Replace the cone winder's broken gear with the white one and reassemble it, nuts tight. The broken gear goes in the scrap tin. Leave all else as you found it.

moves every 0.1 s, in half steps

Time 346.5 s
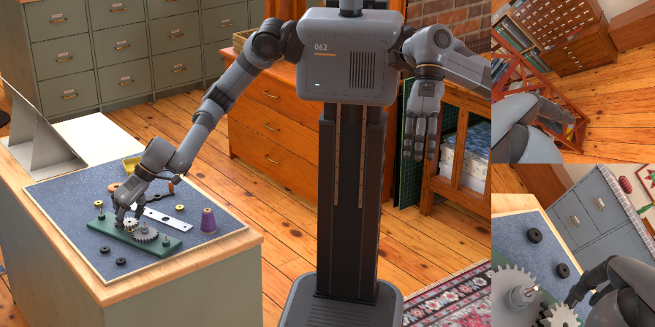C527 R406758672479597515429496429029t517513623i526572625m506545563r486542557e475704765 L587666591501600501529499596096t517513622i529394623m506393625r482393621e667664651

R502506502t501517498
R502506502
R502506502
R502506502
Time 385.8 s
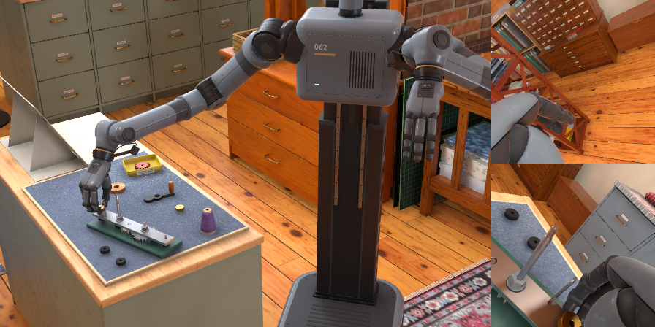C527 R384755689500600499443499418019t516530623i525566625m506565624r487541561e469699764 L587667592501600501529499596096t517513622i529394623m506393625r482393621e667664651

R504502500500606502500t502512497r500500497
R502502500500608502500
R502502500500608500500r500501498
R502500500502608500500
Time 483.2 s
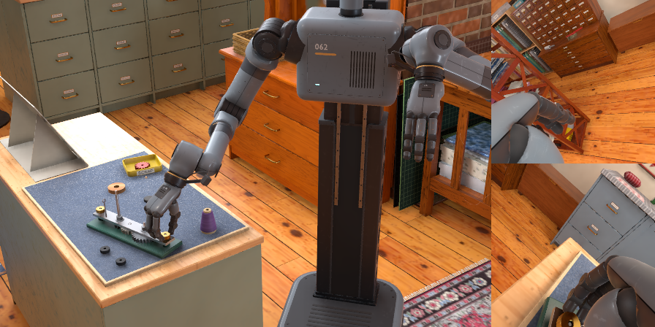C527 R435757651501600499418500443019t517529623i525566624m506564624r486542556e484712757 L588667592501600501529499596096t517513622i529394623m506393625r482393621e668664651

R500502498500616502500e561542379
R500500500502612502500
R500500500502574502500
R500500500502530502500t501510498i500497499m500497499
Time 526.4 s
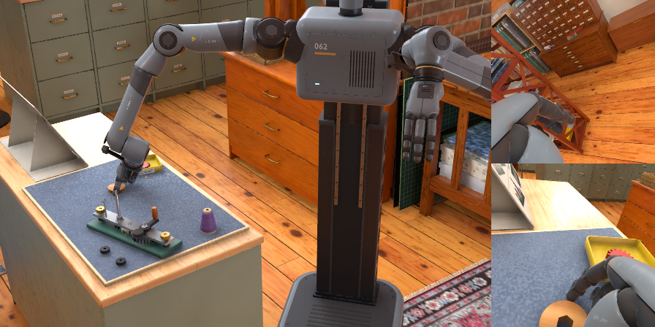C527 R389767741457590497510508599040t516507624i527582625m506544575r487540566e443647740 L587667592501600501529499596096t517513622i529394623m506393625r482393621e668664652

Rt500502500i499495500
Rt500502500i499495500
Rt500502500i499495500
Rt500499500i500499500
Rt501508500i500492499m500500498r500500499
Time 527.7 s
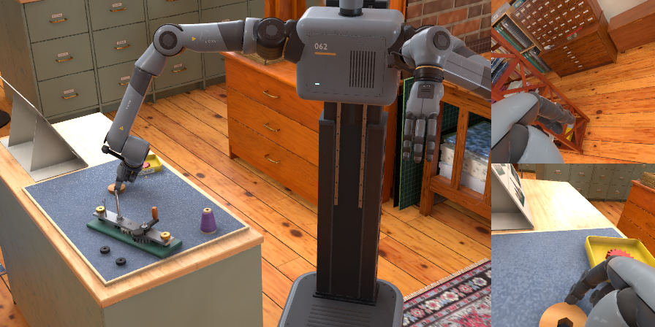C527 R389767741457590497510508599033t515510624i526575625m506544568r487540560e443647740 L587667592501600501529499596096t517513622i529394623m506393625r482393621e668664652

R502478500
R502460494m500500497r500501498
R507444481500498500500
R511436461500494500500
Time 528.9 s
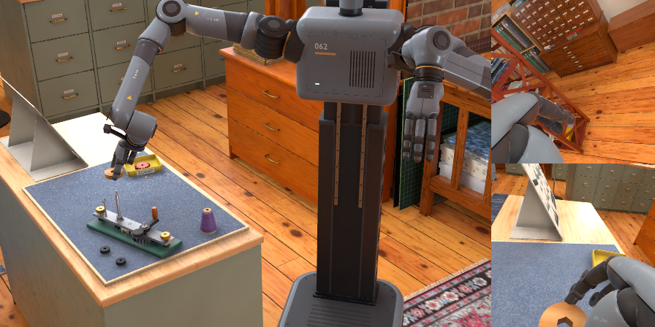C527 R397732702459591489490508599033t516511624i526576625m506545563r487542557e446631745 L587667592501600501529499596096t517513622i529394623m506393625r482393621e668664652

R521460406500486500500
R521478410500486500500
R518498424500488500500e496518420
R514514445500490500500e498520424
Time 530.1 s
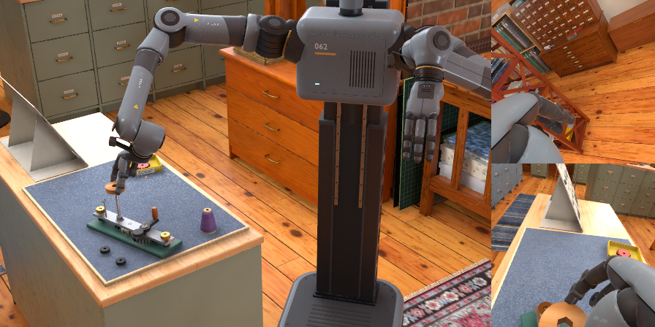C527 R402732679460590485480507598033t516511624i526576625m506545563r487542557e444635730 L587667592501600501529499596096t517513622i529394623m506393625r482393621e668664652

R502534506500508502500
R502542504
R502546504
R502546502
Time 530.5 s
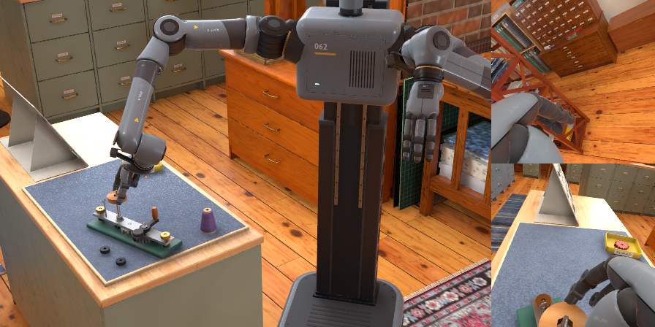C527 R402741679459590487483507598033t516511624i526576625m506545563r487542557e444640726 L587667592501600501529499596096t517513622i529394623m506393625r482393621e668664652

R502546504
R502544504
R502536502
R502528504
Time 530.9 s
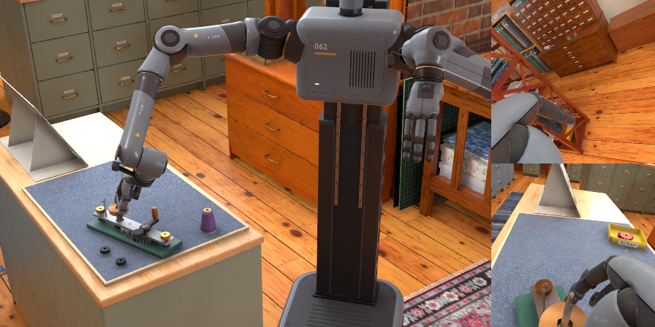C527 R402751679459590487483507598033t516511624i526576625m506545563r487542557e445646722 L587667592501600501529499596096t517513622i529394623m506393625r482393621e668664652

R502514504
R502504504
hold
hold
R500500504
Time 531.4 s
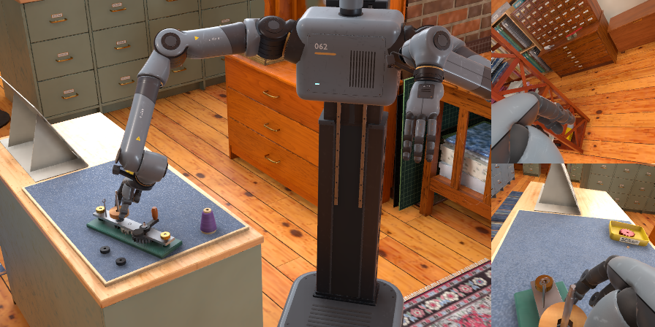C527 R402753679459590487483507598033t516511624i526576625m506545563r487542557e445647721 L587667592501600501529499596096t517513622i529394623m506393625r482393621e668664652

R498500504500498500500
R498502504
R502504504
R502504504
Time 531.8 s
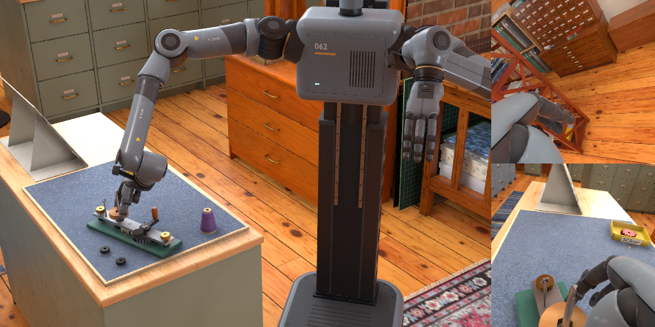C527 R402753679459590486482507598033t516511624i526576625m506545563r487542557e445647721 L587667592501600501529499596096t517513622i529394623m506393625r482393621e668664652

R502504502
R502504502
R502504502
R502506504
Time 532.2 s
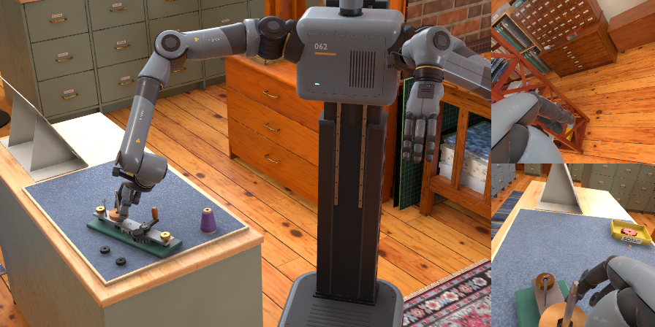C527 R402754679459590487482507598033t516511624i526576625m506545563r487542557e445648720 L587667592501600501529499596096t517513622i529394623m506393625r482393621e668664652

R502508504
R502508502
R502506502
R500506502
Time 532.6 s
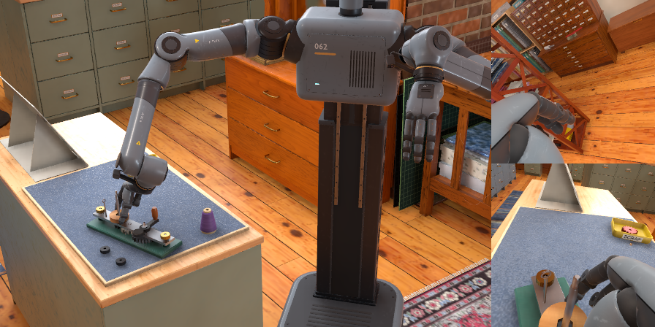C527 R402756679459590486482507598033t516511624i526576625m506545563r487542557e445649720 L587667592501600501529499596096t517513622i529394623m506393625r482393621e668664652

R500506504
R502504504
R502504504
R502504504
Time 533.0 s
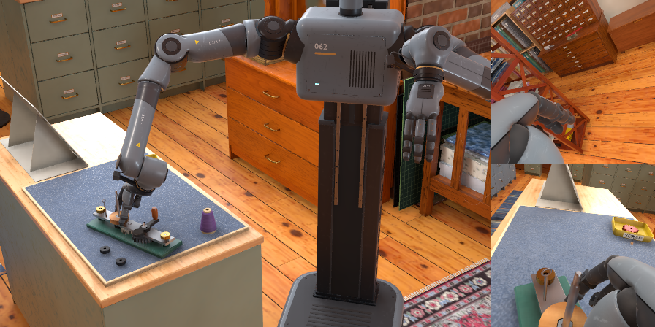C527 R402757679459590486482507598033t516511624i526576625m506545563r487542557e445650719 L587667592501600501529499596096t517513622i529394623m506393625r482393621e668664652

R502504502
R502506502
R502500504
hold
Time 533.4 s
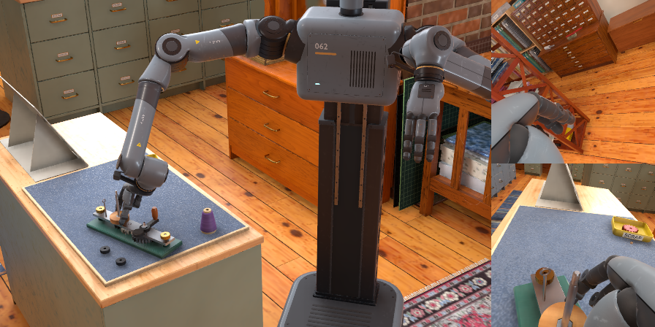C527 R402757679459590486482507598033t516511624i526576625m506545563r487542557e445650719 L587667592501600501529499596096t517513622i529394623m506393625r482393621e668664652

R500500502
hold
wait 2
Rt503513499i499486497
Rt501503500i500497500
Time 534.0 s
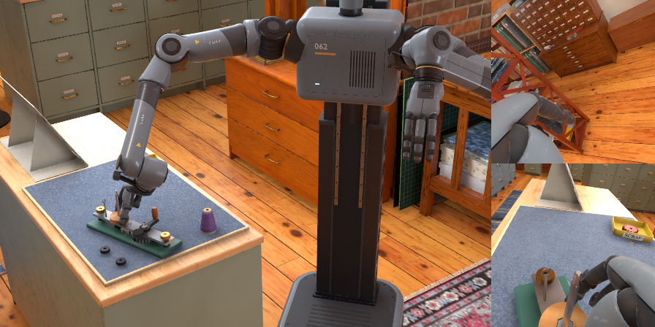C527 R402757679459590486482507598033t516510624i526576625m506545563r487542557e445650719 L587667592501600501529499596096t517513622i529394623m506393625r482393621e668664652

Rt500499500i500501500
Rt500499500i500501500
Rt500498500i500502500
Rt500498500i500502500 L502502504
Rt500494500i501509500m500499503r500499502
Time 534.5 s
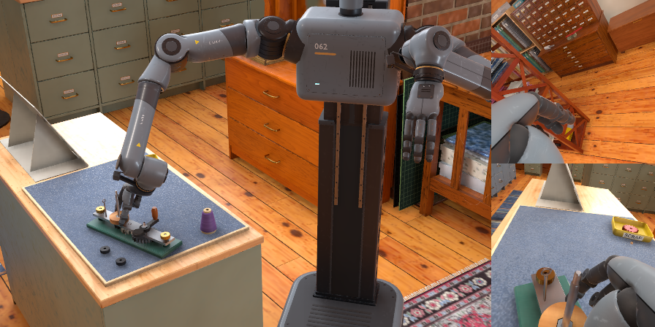C527 R402757679459590486482507598038t516507624i526579625m506545563r487542557e445650719 L587668592501600501529499596096t517513622i529394623m506393625r482393621e668664652

Rt500493500i501511500m500500506r500499505
Rt500496500i501509500m500500506r500499505
Rt501500500i500504500m500500506r500499506
Rm500500505r500499505
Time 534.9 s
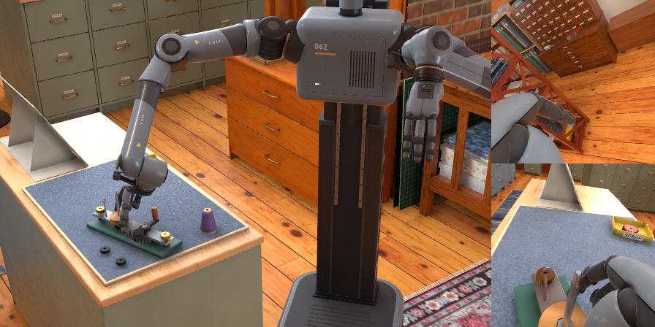C527 R402757679459590486482507598048t517503624i527589625m506544570r487540563e445650719 L587668592501600501529499596096t517513622i529394623m506393625r482393621e668664652

Rt500501500m500499505
Rr500500502
Rr500500501
Rm500500501r500500501
R502494502
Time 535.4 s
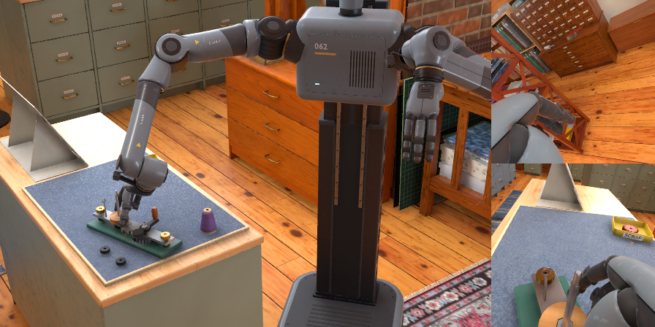C527 R402757679459590487482507598047t517503624i527589625m506544574r487540566e445650719 L587668592501600501529499596096t517513622i529394623m506393625r482393621e668664652

R502478502
R500456504
R500432504
R502418504
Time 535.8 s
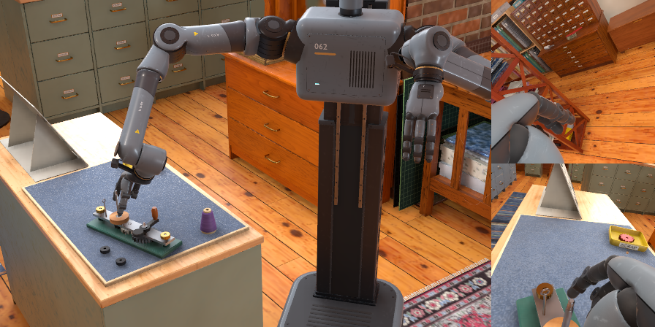C527 R402745679459590486482507598047t517503624i527589625m506544575r487540567e444644723 L587668592501600501529499596096t517513622i529394623m506393625r482393621e668664652

R502416504
R502424502
R500444502
R500464502
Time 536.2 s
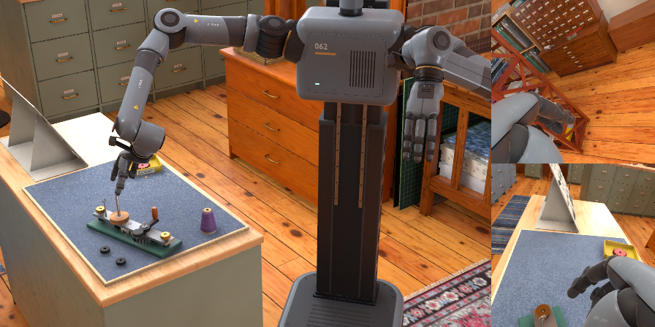C527 R402731679459590486482507598047t517503624i527589625m506544575r487540567e444636731 L587668592501600501529499596096t517513622i529394623m506393625r482393621e668664652

R500484502
hold
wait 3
Ri500501500m500500502
Rt500495500i501506500m500502515
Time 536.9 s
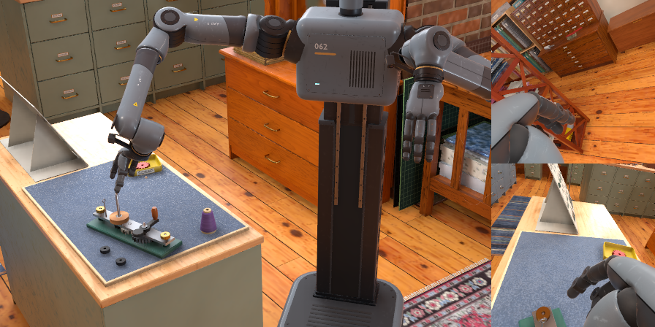C527 R402730679459590486482507598047t517503624i527589625m506544575r487540567e444635732 L587668592501600501529499596096t517513622i529394623m506393625r482393621e668664652

Rt500490500i501512499m500520538
Rt500486498i501514498m500544546
Rt501488498i501509499m500554534
Ri501506498m500543514
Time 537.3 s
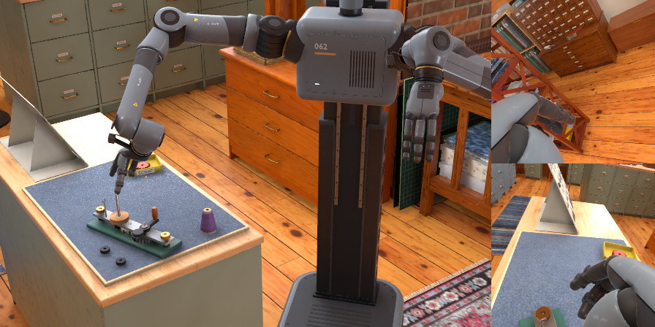C527 R402730679459590486482507598085t517490622i529604624m506581623r487540567e444635732 L587668592501600501529499596096t517513622i529394623m506393625r482393621e668664652

Ri500502499m500527501
Rm500512499
Ri500501500
Rt500504501i500499501m500500499
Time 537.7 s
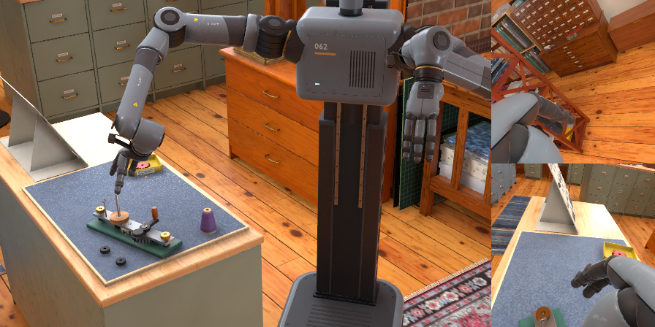C527 R402730679459590486482507598096t517487622i529606623m506606625r487540567e444635732 L587668592501600501529499596096t517513622i529394623m506393625r482393621e668664652

R510498501500506500500t500513502i499488502m500493500
R522498500502518496500t500518502i498483502m500488500
R536496499501534492500t499515501m500487501
R550494498501550490500t499512500i499491499m500488500
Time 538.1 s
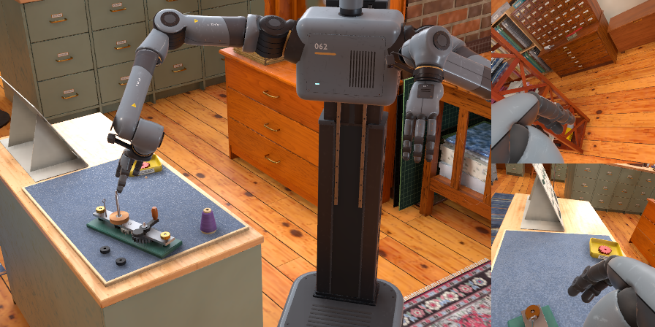C527 R407729679460592493496506600074t517503624i528591625m506596625r487540567e444636729 L587668592501600501529499596096t517513622i529394623m506393625r482393621e668664652

R560494497501560488500t500505500i499491500m500488500
R564498497499564488500t500507500i500497500m500489500
R566502499497566486500t500508500i500499500m500498500
R566508501495566486500t500502500i500499500m500499500e503528468
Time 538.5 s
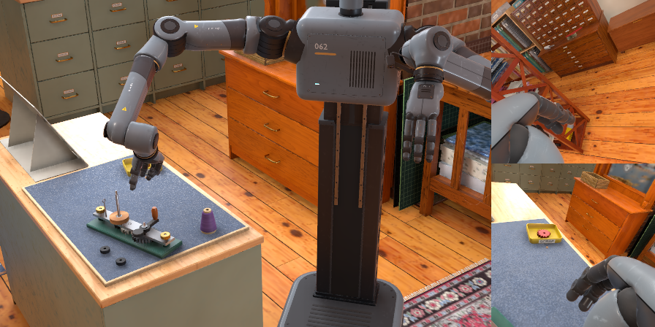C527 R420728678470595509543505590056t517511624i527585625m506583625r487540567e444640724 L587668592501600501529499596096t517513622i529394623m506393625r482393621e668664652

R566512499493566487500t500501500i500499500m500498500e504524474
R566518501493568487500t501507499i500495500m500492499r500500498
R566522501491568489500t500500499i500498500m500498500r500500501
R566526501487568491500t500503500i500498500m500498500r500501500
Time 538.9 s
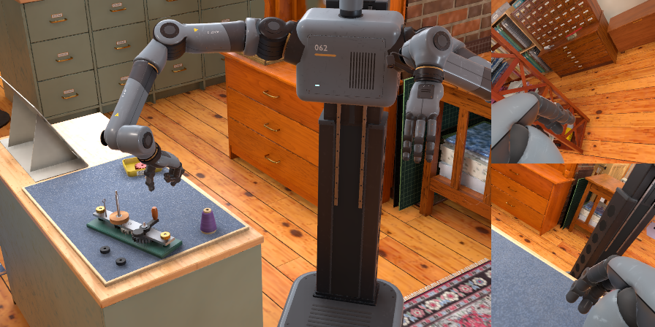C527 R435732677485598515582503558048t517516623i527581625m506579624r487540566e444642727 L587668592501600501529499596096t517513622i529394623m506393625r482393621e668665651

R566528503485568491500t500496500m500502500r500500501
R567528505485568491500
R567528505485568493500
R566530503486568497500t500499500
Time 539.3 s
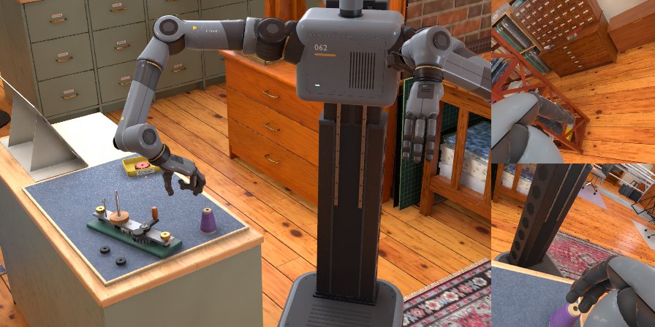C527 R450738676497599510600502510052t517513623i527581625m506581624r487540567e443642737 L587668592501600501529499596096t517513622i529394623m506393625r482393621e668665651

R562528503486562499500
R559524505486556499500
R546518504488546499500
R533514505490532501500
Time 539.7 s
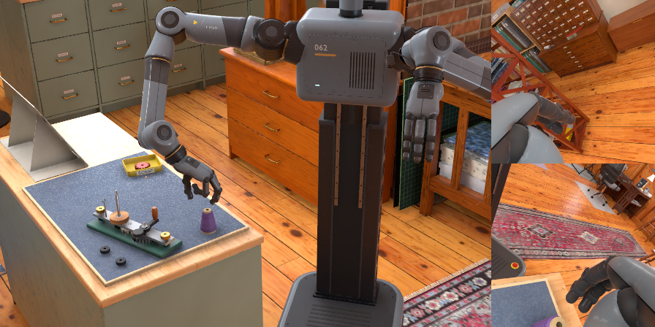C527 R461743676500600502595501468052t517513623i527581625m506581624r487540567e445638746 L587668592501600501529499596096t517513622i529394623m506393625r482393621e668665651

R520510504494518500500
R508504503498508500500
R502502502
hold
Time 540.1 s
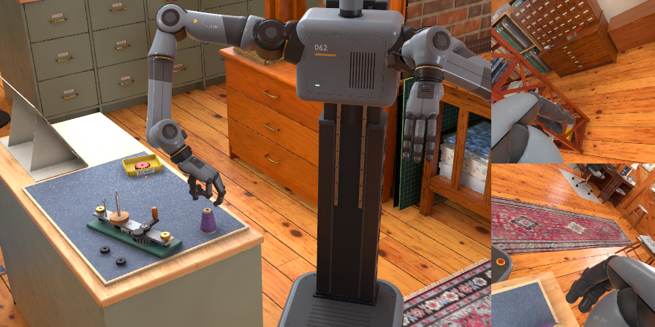C527 R464744676500600500592500460052t517513623i527581625m506581624r487540567e445637748 L587668592501600501529499596096t517513622i529394623m506393625r482393621e668665651

hold
hold
R502516504498500500500
R502532502
R500538502
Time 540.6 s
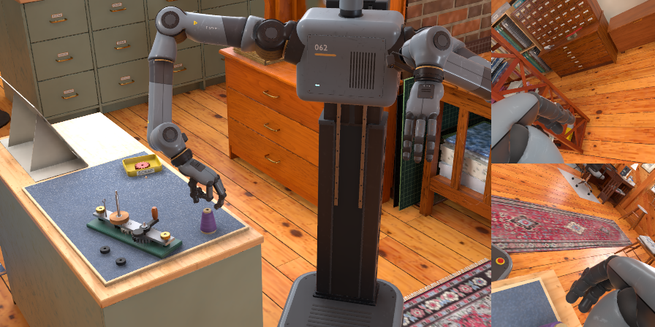C527 R464747676500600500592500460052t517513623i527581625m506581624r487540567e445639747 L587668592501600501529499596096t517513622i529394623m506393625r482393621e668665651

R500540502
R500536502
R502530502
R502518504
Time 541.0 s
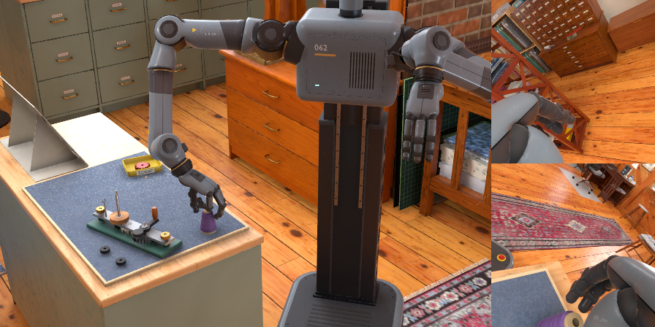C527 R463755675500600500592500460052t517513623i527581625m506581624r487540567e444644744 L587668592501600501529499596096t517513622i529394623m506393625r482393621e668665651

hold
hold
Rt500503500i500497499m500498500
Rt500505500i500495499m500495500
Ri500495500
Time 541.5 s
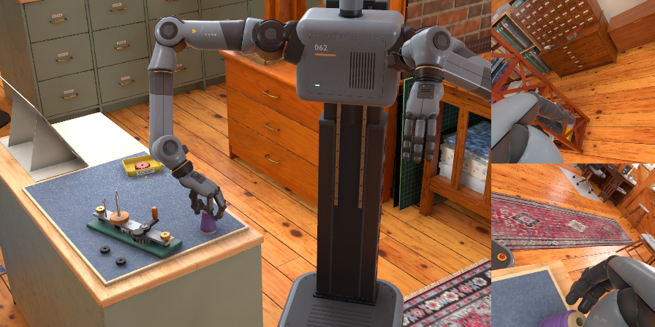C527 R464756675500600500592500460046t517515623i526578624m506578624r487540567e444644744 L587668592501600501529499596096t517513622i529394623m506393625r482393621e668665651

Rt500504500i500495500m500495500
Rt500504500i500496500m500495500
Ri500495500
Rt500503500i500496500m500496500
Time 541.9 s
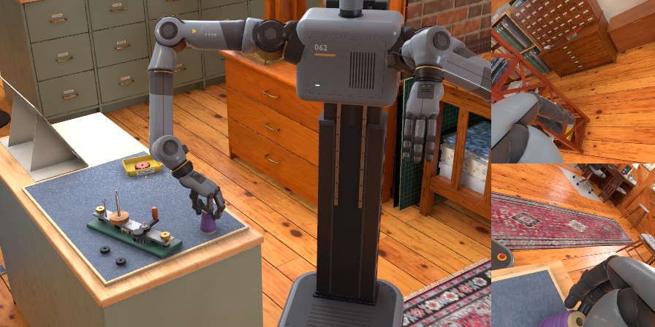C527 R464756675500600500592500460037t517520623i526573624m506573624r487540567e444644744 L587668592501600501529499596096t517513622i529394623m506393625r482393621e668665651

Rt500504500i500496500m500496500
Ri500496500m500496500
Rt500504500i500496500m500496500
Rt500504500i500496500m500496500
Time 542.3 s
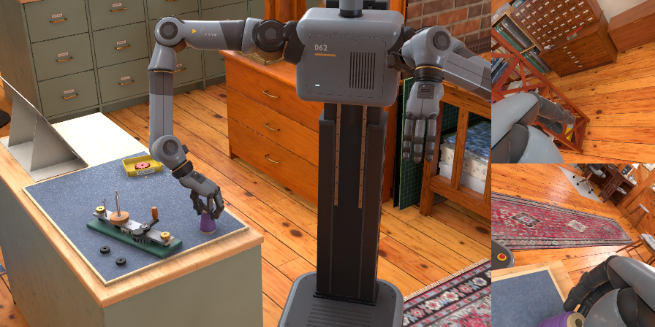C527 R464756675500600500592500460029t517523624i525568624m506569624r487540567e444644744 L587668592501600501529499596096t517513622i529394623m506393625r482393621e668665651

Ri500496500m500498500
Rt500501500i500499500m500499500
Rt500506499i500498500m500497499r500500499
Rt501511497i500496498m500495498r500500497
Rt501513497i500495499m500494498
Rt501514497i499493498m500493498r500500497
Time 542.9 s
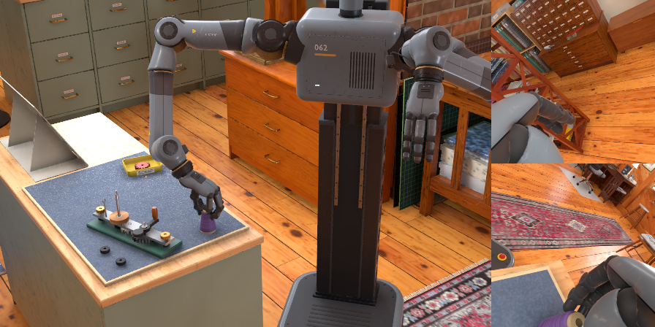C527 R463756675500600500592500460026t517525623i525567624m506568624r487540564e444644744 L587668592501600501529499596096t517513622i529394623m506393625r482393621e668665651

Rr500500497
Rr500500497
Rr500500497
hold
Rr500500497
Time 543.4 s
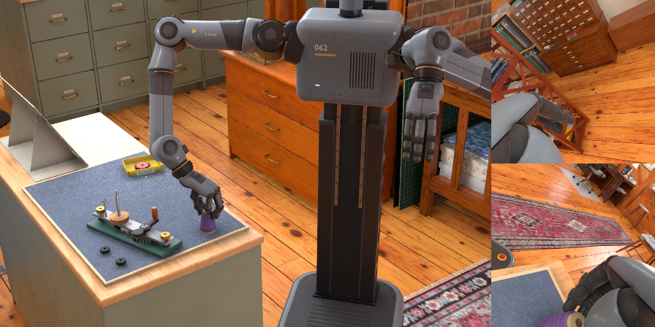C527 R464755675500600500592500460025t517525623i525567624m506568624r487540560e444644744 L587668592501600501529499596096t517513622i529394623m506393625r482393621e668665651

hold
hold
R500502502t500512497r500501499
hold
hold
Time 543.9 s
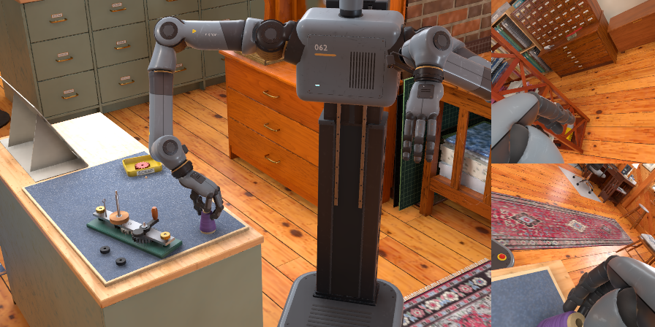C527 R463755675500600500592500460025t517525623i525566624m506568624r487541558e444644744 L587668592501600501529499596096t517513622i529394623m506393625r482393621e668665651

R500486502r500501499
R496466502500502500500
R482450503500506500500
R466440505500512500500
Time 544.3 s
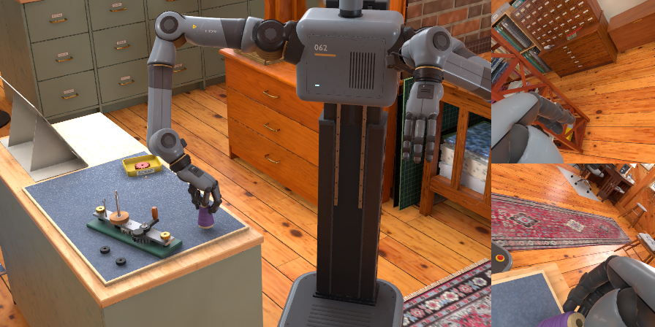C527 R461749675500600500591500458025t517525623i525566624m506568625r487542557e444640747 L587668592501600501529499596096t517513622i529394623m506393625r482393621e668665651

R444438504500518500500
R424440506500524500500
R412440507500528500500
R410442507500528500500
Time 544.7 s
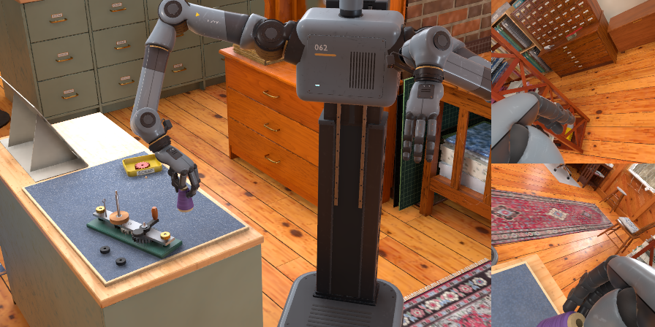C527 R446735676499600500583500443025t517525623i525566624m506568625r487542557e447631753 L587668592501600501529499596096t517513622i529394623m506393625r482393621e668665651

R410446505498528500500
R410448505498530500500
R406452507500530500500
R404456508500530500500t502512497r500501500
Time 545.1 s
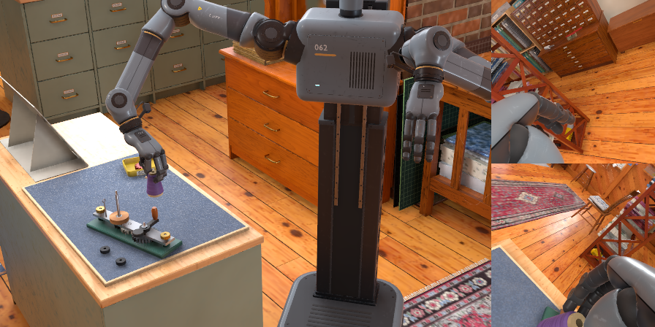C527 R428724677500600499570499428025t517525623i525566624m506568625r487542557e449627756 L587668592501600501529499596096t517513622i529394623m506393625r482393621e668665651

R404462506500532500500
R410468505500530500500
R424484506500524502500
R440502507500520502500e481532465
